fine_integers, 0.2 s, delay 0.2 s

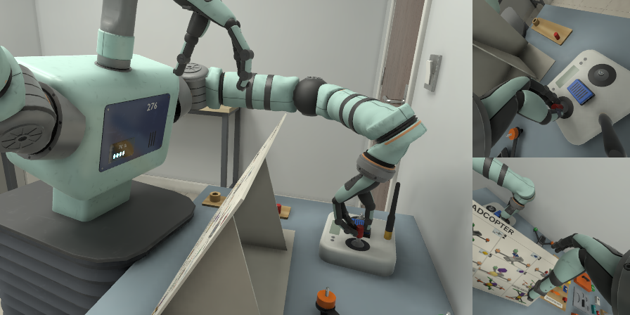R 357 -113 357, -8 0 -100, 100 0 -8, 81, tips 13 -10 103, 18 89 104, 3 90 105. L 560 107 72, 34 3 -94, 93 11 34, 7, tips 15 -26 104, 20 -45 105, 5 -47 106. Base. Camera 592 -529 402, -40 86 -32, 90 43 4
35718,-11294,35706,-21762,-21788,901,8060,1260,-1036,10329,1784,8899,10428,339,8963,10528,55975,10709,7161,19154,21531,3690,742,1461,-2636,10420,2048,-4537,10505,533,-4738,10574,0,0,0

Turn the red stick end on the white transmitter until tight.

35741,-11315,35700,-21760,-21785,888,8060,1258,-1031,10331,1785,8896,10429,337,8961,10529,56135,10845,7117,25863,11197,1948,0,1160,-3938,10019,1859,-3931,10303,486,-4021,10246,-2,-5,-4
